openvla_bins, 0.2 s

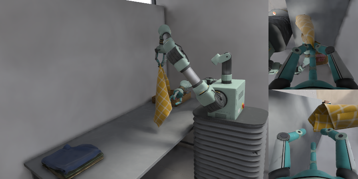R 333 98 1650, -54 58 -61, -74 -67 2, 48, tips 0 -32 146, 28 16 147, -28 16 147. L 199 -187 1452, -6 92 38, -99 -10 9, 0, tips 0 7 148, 4 -8 147, -5 -5 147. Base. Camera 1492, -8 -97 -24

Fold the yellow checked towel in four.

128 128 128 128 128 128 86 128 128 128 128 128 128 128 128 128 128 128 128 128 128 128 98 128 128 128 128 128 128 128 128 128 128 128 128
